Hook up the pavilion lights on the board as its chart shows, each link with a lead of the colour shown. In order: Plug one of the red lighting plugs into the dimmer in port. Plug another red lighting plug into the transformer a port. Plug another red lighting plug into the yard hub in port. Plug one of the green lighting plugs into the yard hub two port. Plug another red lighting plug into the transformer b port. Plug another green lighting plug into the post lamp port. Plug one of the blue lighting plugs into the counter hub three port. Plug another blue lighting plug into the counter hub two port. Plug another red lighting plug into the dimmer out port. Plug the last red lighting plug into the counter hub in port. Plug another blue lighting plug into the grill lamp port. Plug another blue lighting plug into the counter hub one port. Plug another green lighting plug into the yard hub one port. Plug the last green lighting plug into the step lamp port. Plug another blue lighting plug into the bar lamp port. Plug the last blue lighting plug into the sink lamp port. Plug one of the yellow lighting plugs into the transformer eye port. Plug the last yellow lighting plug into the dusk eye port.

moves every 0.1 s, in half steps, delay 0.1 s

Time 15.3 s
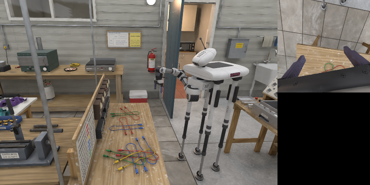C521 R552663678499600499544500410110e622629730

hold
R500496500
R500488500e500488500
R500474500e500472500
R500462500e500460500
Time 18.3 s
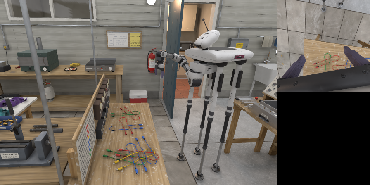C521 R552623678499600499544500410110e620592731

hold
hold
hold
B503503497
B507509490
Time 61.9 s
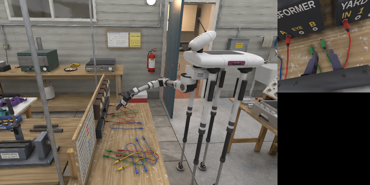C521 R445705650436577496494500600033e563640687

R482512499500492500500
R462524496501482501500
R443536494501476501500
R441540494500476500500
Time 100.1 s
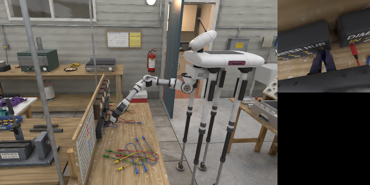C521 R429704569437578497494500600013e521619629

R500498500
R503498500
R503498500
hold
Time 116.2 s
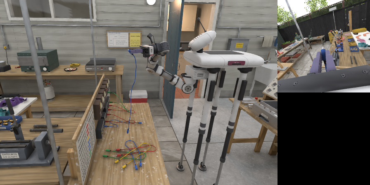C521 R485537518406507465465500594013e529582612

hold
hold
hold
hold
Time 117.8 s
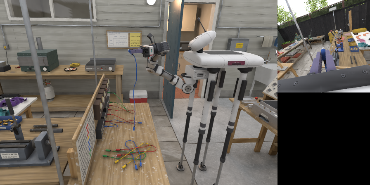C521 R485537518406507465465500594013e529582612

hold
hold
hold
hold
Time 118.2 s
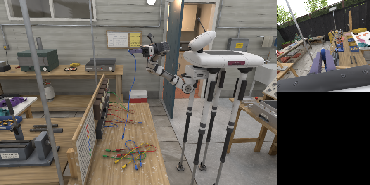C521 R485537518406507465465500594013e529582612

hold
hold
hold
hold
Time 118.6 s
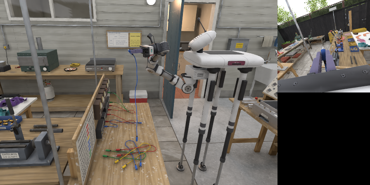C521 R485537518406507465465500594013e529582612

hold
hold
hold
hold
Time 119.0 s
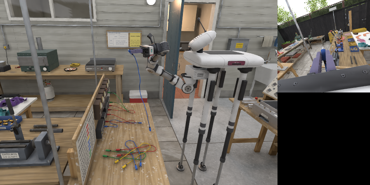C521 R485537518406507465465500594013e529582612

hold
hold
hold
hold
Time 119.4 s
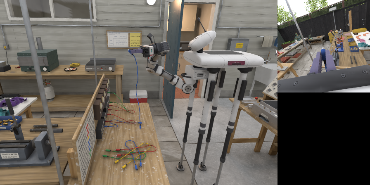C521 R485537518406507465465500594013e529582612

hold
hold
hold
hold
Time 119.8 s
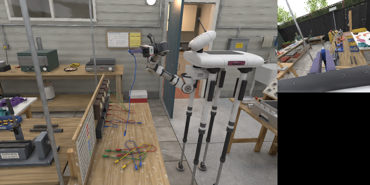C521 R485537518406507465465500594013e529582612

hold
hold
hold
hold
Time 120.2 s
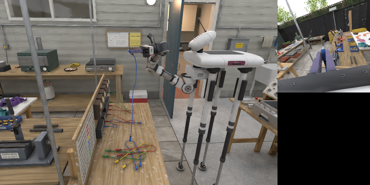C521 R485537518406507465465500594013e529582612

hold
hold
hold
hold
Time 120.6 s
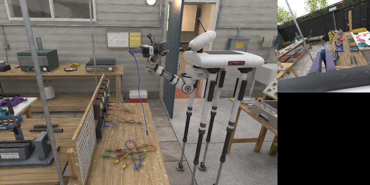C521 R485537518406507465465500594013e529582612

R489508525500502497500
R476520552503502494500
R463530579504504490500
R456536592504504487500
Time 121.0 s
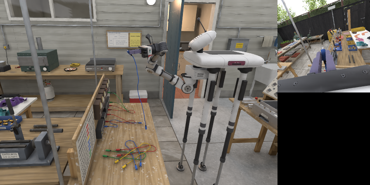C521 R481540527406511467467500594013e528585620

R455542596504506487500
R456550595504506487500
R458564585506506486500
R461578574504506484500
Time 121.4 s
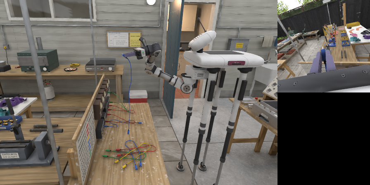C521 R472551547407521471470500596013e528593634

R468596555504506484500
R476608538504506484500
R483612525504506484500
R484614518504506484500
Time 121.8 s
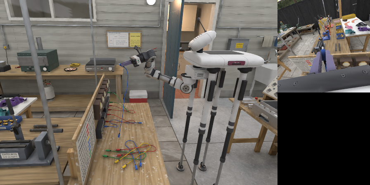C521 R467572556408532476474500597013e527605643

R484616516506506486500e496562518
R484616513504504487500
R482616510503504486500
R479616510503506486500
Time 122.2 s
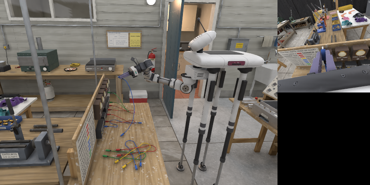C521 R464596559411541480478500597013e527617647

R477616506503506486500
R476614504503506486500
R475612503503504486500
R472612503503504486500
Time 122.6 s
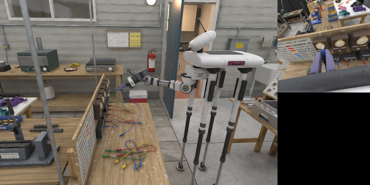C521 R459620560415550484482500598013e527629648

R472614500501506487500
R470614499501506487500
R472614500503506486500
R470612501503506486500
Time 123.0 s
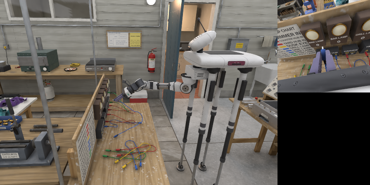C521 R453643560419558488486500599013e527639646

R472612500501504487500
R470612499501504487500
R470612499500504486500
R470612499500506486500
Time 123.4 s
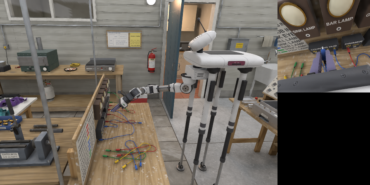C521 R447667559425566491489500599013e528649643

R470612501501506487500
R470610499501504487500
R470608499501504487500
R472602500501504487500
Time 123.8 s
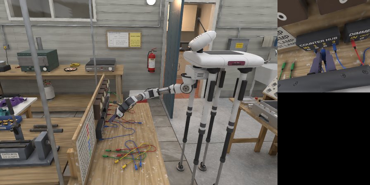C521 R440690559432573495492500600013e529656637

R477584500501504490500
R483562500500504492500
R490532501
hold
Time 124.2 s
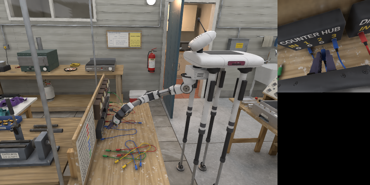C521 R437704559436577497495500600013e529660632

R500500500
hold
hold
hold
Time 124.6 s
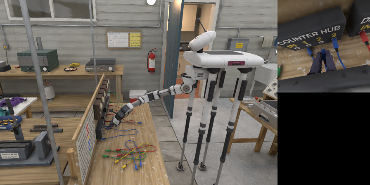C521 R437704559436577497495500600013e529660632

hold
hold
hold
R492500497
R482502496
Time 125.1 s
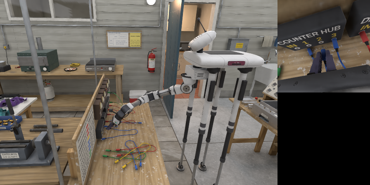C521 R437704559436577497495500600013e529660632

R479502496
R482502499
R483500497
R482502499
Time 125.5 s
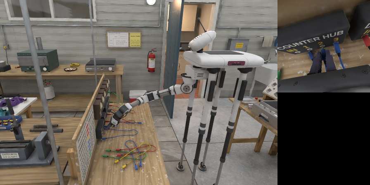C521 R433704559436577497495500600013e527659629

R476502499
R473502499
hold
hold
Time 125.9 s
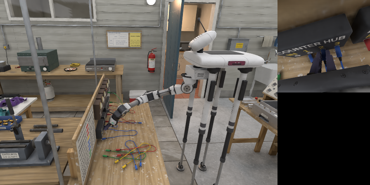C521 R430704559437578497495500600013e527658627

R484502499
hold
R493500499
R500498500
R501498499
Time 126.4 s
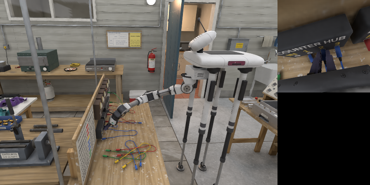C521 R430704559437577497495500600013e527658628

hold
hold
R499498499499500501519
R497500500
hold
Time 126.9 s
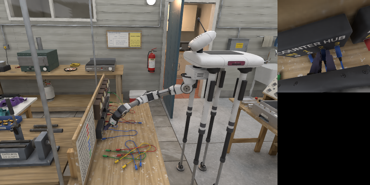C521 R430704559436577497495500600013e527658628

R500496500
R514474500501498501500
R531452503501492501500e503482537
R554442508500474500500
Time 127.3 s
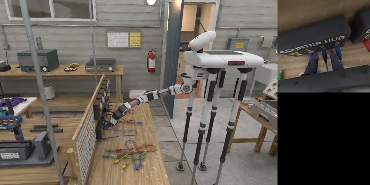C521 R433699558436576495493500600032e527657631

R571452514500454500500
R582470517500442500500
R588486517500438500500
R591494517500438500500
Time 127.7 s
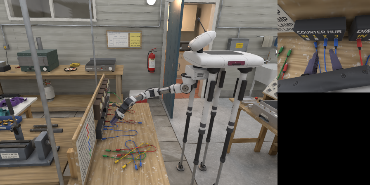C521 R449692562442576473457500590032e535657650

R588496517500438500500
R574496514500448500500
R557496511500460500500
R534498506499476499500
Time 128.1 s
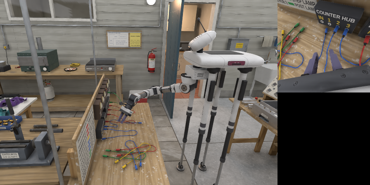C521 R464691564455576454428499569032e543656663

hold
hold
R499502501500500500500
R499502499501502499500
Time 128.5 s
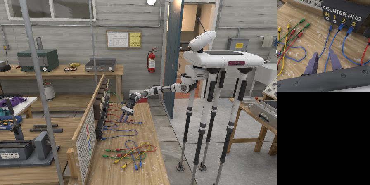C521 R466691565458576451425500566032e544656664

R487504490506512494500
R476508479513524487500
R466512466517534480500
R462518462518542476500
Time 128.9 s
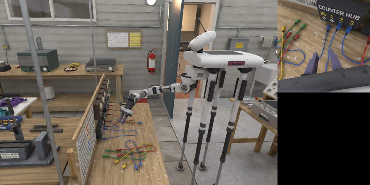C521 R462693561458583464435501576032e536652656

R462536462516542476500
R467556465513538479500
R476560473511530483500
R484550482507520487500
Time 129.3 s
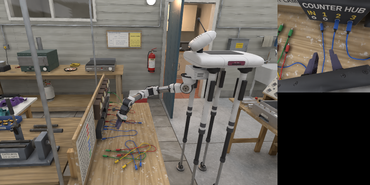C521 R455702554464592483458500591032e527650638

R493528493503510494500
hold
R499500501
hold
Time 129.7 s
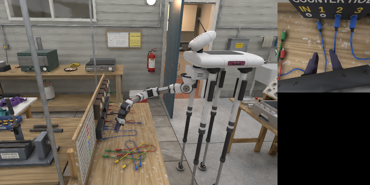C521 R454706553466593486462500593032e526651634

R497504497500500500485
R489518494
R477534489
R470546487
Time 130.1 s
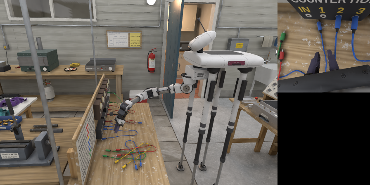C521 R451709552466593486462500593017e526652632

R473548487
R484544493
R494534497
R499520501
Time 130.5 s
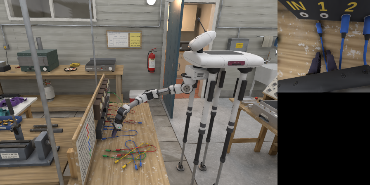C521 R448718550466593486462500593017e525655627

hold
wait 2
R500506500500502500483
hold
hold
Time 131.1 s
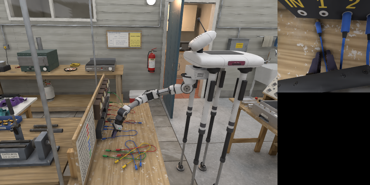C521 R448718550465593486463500593017e526655627

hold
hold
hold
hold
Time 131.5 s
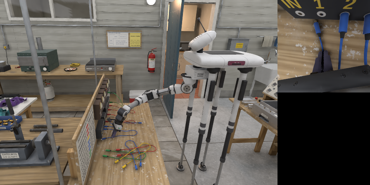C521 R447718551465593487463499593003e526655627

hold
hold
R523490500499502499500
R545476503499504499500
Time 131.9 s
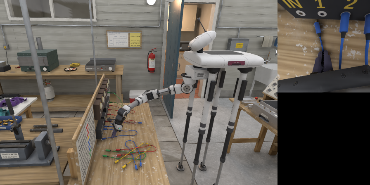C521 R448718551465593487463500593003e526655628

R568468511500508500500
R582470514501512499500
R591474514500516497500
R591474514500522497500
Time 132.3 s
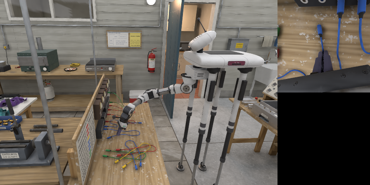C521 R462712553464593489470500595003e529656638

R588470517501528499500
R588468517501532499500
R588468517500536497500
R588468520500540497500
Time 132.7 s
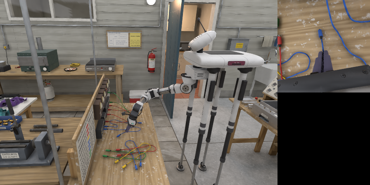C521 R481706556463593495489500599003e532657643

R588470525501544499500
R586476535501548499500e500486511
R584482546501554499500e492456520
R579488556503558497500e487436524
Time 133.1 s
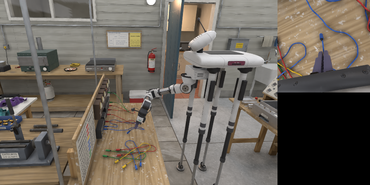C521 R498700562463593507521501598003e532655646

R578494563501562496500e490432527
R575498569501564496500e494430528
R569502575500562497500e501428533
R564506578501560499500e506424537
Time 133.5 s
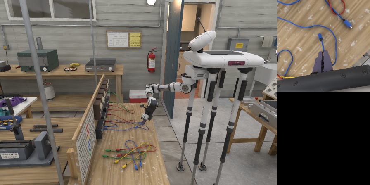C521 R514699575470593521560501580003e531641653

R550514583501554499500e514424542
R540522588501546496500e530454555
R528532590500538497500
R521538586501534499500
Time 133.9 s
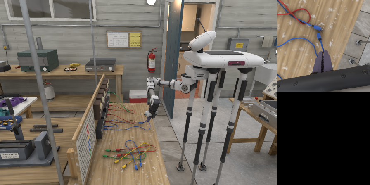C521 R524702592480593531584500554003e537632664

R514548579500528500500
R507556572500520500500
R502554558500512500500e547530541
R499546541500508500529e535530527
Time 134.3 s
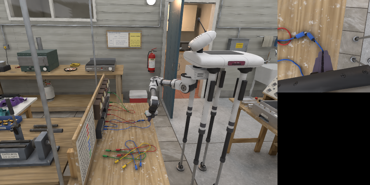C521 R526713608486593534592500539003e547636675

R499528521e520518514
hold
hold
hold
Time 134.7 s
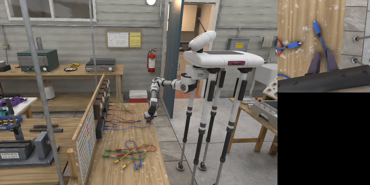C521 R526717612487593534593500536032e549638677

hold
hold
hold
R497472497500498500500
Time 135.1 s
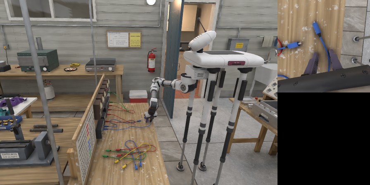C521 R526717612487593534593500536032e549638677

R494446489499496499500
R482438459490486496500
R467448425483476492500
R453468408490470496500
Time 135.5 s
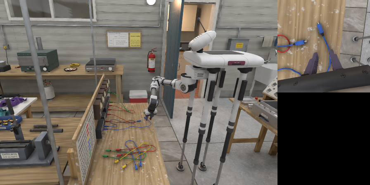C521 R524708606486595529591500542032e546634675

R447486403503468503500
R446496401510466507500
R447498400510466510500
R447498403510466510500
